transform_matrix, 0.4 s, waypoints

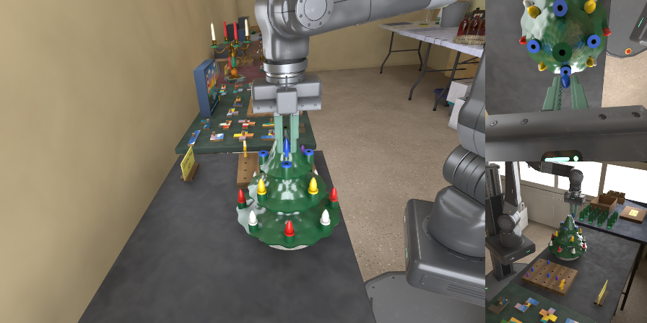R 436 211 243, 0 0 -100, -94 -33 0, 13. Base. Camera 300 649 478, 40 -77 -50, -90 -42 -9
matrix: 0.332 -0.943 -0.003 0.436 -0.943 -0.332 0.001 0.211 -0.002 0.003 -1.000 0.243; gripper: 0.013
base: 0.000 0.000 0.000

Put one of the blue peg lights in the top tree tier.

matrix: 0.332 -0.943 -0.003 0.436 -0.943 -0.332 0.001 0.213 -0.002 0.002 -1.000 0.226; gripper: 0.000
